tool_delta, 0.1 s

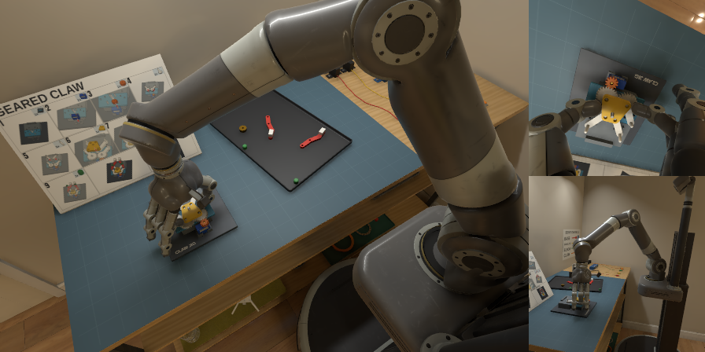R -205 617 345, 1 100 -4, -67 -3 -74, 46, tips 0 -36 159, 30 99 174, 0 33 161, -30 99 174. Base. Camera 1474, -3 80 60, 100 4 0

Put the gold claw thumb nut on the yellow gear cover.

R500500491500500500499t500502499i500521486m500498499r500521487 B500500500
